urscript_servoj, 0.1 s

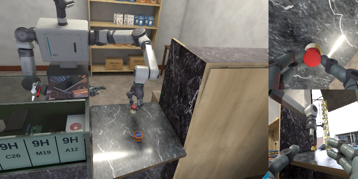R joints 30 5 -81 80 -118 -53 -139, 403 244 59, 71 55 44, 62 -78 -1, 52, tips 0 -36 145, 12 34 146, -12 34 146. L joints -52 126 44 70 -63 76 -145, 637 434 79, -6 -5 -100, -87 -49 8, 22, tips 0 20 145, 12 -22 146, -12 -17 146. Torso joints 168. Camera 1473 184 721, -82 24 -51, 22 97 9
servoj([0.5154, 0.0807, -1.4082, 1.3969, -2.0632, -0.9296, -2.4307]) # right
rq_move(149) # right
set_thumb([0.000, -0.036, 0.145]) # right
set_index([0.012, 0.034, 0.146]) # right
set_middle([-0.012, 0.034, 0.146]) # right
servoj([-0.9018, 2.2063, 0.7644, 1.2146, -1.1040, 1.3193, -2.5297]) # left
rq_move(210) # left
set_thumb([0.000, 0.020, 0.145]) # left
set_index([0.012, -0.022, 0.146]) # left
set_middle([-0.012, -0.017, 0.146]) # left
set_torso([0.168])

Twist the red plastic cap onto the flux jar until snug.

servoj([0.5155, 0.0807, -1.4085, 1.3961, -2.0642, -0.9311, -2.4295]) # right
rq_move(148) # right
set_index([0.012, 0.035, 0.146]) # right
servoj([-0.9606, 2.2702, 0.7639, 1.0770, -1.0799, 1.2766, -2.5536]) # left
rq_move(240) # left
set_thumb([0.000, 0.008, 0.141]) # left
set_index([0.012, -0.008, 0.142]) # left
set_middle([-0.012, -0.012, 0.145]) # left
